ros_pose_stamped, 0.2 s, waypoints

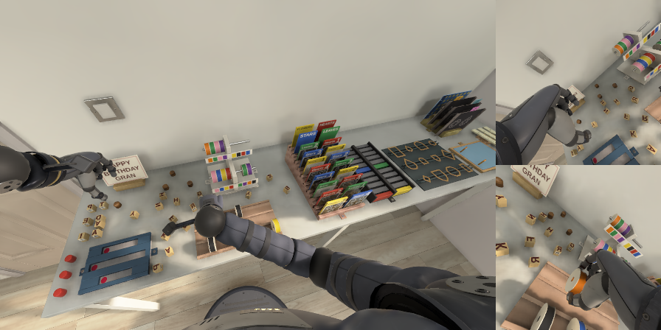R 417 89 893, 2 1 -100, 99 15 2, 30, tips 15 16 124, 15 77 125, 6 44 66, -9 40 59, -21 40 54. L 441 321 1105, 0 0 -100, -100 0 0, 38, tips 15 -10 124, 15 -83 125, 6 -43 74, -10 -41 66, -22 -40 59. Base. Camera 127 -9 1506, 63 -8 -77, -13 -99 0
right_pose: {position: {x: 0.4172, y: 0.0891, z: 0.8934}, orientation: {x: 0.652, y: 0.758, z: 0.008, w: 0.004}}
right_gripper: {position: 0.0296}
right_thumb: {thumb_x: 0.0152, thumb_y: 0.0158, thumb_z: 0.1243}
right_index: {index_x: 0.0152, index_y: 0.0771, index_z: 0.1255}
right_middle: {middle_x: 0.0062, middle_y: 0.0435, middle_z: 0.0662}
right_ring: {ring_x: -0.0093, ring_y: 0.0398, ring_z: 0.0592}
right_little: {little_x: -0.0209, little_y: 0.0396, little_z: 0.0536}
left_pose: {position: {x: 0.4406, y: 0.3208, z: 1.1054}, orientation: {x: 0.707, y: -0.707, z: 0.001, w: 0.001}}
left_gripper: {position: 0.0378}
left_thumb: {thumb_x: 0.0148, thumb_y: -0.0104, thumb_z: 0.1244}
left_index: {index_x: 0.0149, index_y: -0.0828, index_z: 0.1254}
left_middle: {middle_x: 0.0063, middle_y: -0.0435, middle_z: 0.0745}
left_ring: {ring_x: -0.0097, ring_y: -0.0405, ring_z: 0.0656}
left_little: {little_x: -0.0215, little_y: -0.0395, little_z: 0.0593}
base: {forward: 0.0000, left: 0.0000, turn_left: 0.000}

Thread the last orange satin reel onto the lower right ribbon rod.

right_pose: {position: {x: 0.3988, y: 0.0492, z: 0.8973}, orientation: {x: 0.652, y: 0.758, z: -0.001, w: 0.001}}
right_gripper: {position: 0.0152}
right_thumb: {thumb_x: 0.0161, thumb_y: 0.0339, thumb_z: 0.1213}
right_index: {index_x: 0.0169, index_y: 0.0595, index_z: 0.1226}
right_middle: {middle_x: 0.0061, middle_y: 0.0435, middle_z: 0.0651}
right_ring: {ring_x: -0.0099, ring_y: 0.0399, ring_z: 0.0581}
right_little: {little_x: -0.0206, little_y: 0.0394, little_z: 0.0535}
left_pose: {position: {x: 0.4399, y: 0.3199, z: 1.1060}, orientation: {x: 0.707, y: -0.707, z: 0.001, w: 0.001}}
left_gripper: {position: 0.0391}
left_thumb: {thumb_x: 0.0148, thumb_y: -0.0106, thumb_z: 0.1243}
left_index: {index_x: 0.0150, index_y: -0.0828, index_z: 0.1254}
left_middle: {middle_x: 0.0063, middle_y: -0.0435, middle_z: 0.0746}
left_ring: {ring_x: -0.0098, ring_y: -0.0404, ring_z: 0.0649}
left_little: {little_x: -0.0213, little_y: -0.0395, little_z: 0.0594}
